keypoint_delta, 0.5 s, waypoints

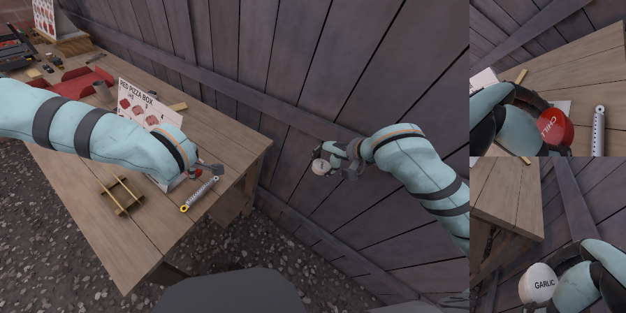R 258 408 301, 0 100 0, -31 0 95, 39, tips 13 12 104, 18 64 105, 3 62 105. L -101 377 265, 0 100 0, 13 0 -99, 39, tips 12 -14 104, 18 -65 105, 3 -65 105. Base. Head -8 44. Camera 552, 1 77 63, 100 -2 0

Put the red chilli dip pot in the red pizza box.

R498499501496501513505501485t501518497i499487497m500494498 L498500501498500513502500484t503478496i499516497m501507499 B476491527
